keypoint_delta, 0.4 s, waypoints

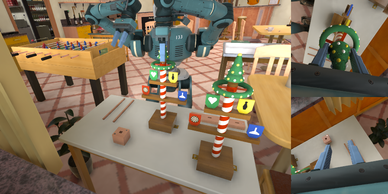R -143 144 773, -42 77 -49, -76 0 65, 40. L 68 184 666, 0 100 1, -23 0 -97, 50. Base. Camera 550, -3 49 87, 100 5 0

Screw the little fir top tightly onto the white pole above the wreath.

R500500500 L500503499458500541543500460 B500500500
